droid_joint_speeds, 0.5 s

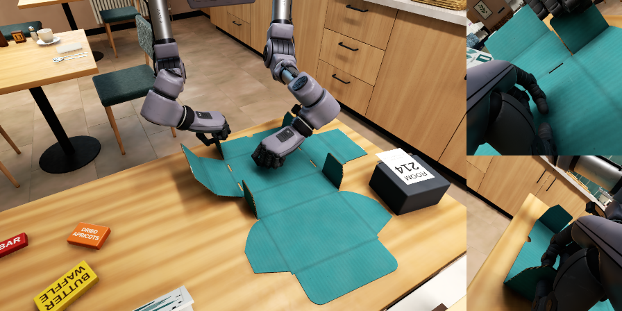R joints 23 -1 92 56 -112 -76, 474 -103 45, -5 26 -96, -17 95 27, 1, tips 15 32 108, 21 48 103, 5 47 71, -12 41 58, -27 38 54. L joints 32 -12 68 37 -84 -72, 577 17 3, 5 -22 -97, -20 95 -23, 4, tips 16 -33 107, 22 -61 109, 5 -44 74, -11 -40 66, -27 -38 60. Torso joints 438. Base. Camera 1144 -178 567, -74 13 -66, 20 98 -4

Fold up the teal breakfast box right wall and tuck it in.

[0.08, -0.07, -0.02, -0.12, 0.18, 0.19, 1.00, 0.000, 0.000, 0.000, 0.000, 0.000, 0.000, 0.000, 0.004, -0.003, 0.000, 0.003, -0.005, 0.000, 0.003, -0.005, 0.00, 0.00, 0.00, 0.00, 0.00, 0.00, 0.90, -0.003, 0.001, 0.002, 0.000, 0.000, 0.000, 0.000, 0.000, 0.000, 0.000, 0.000, 0.000, 0.000, 0.000, 0.000, 0.000, 0.000, 0.000, 0.000]
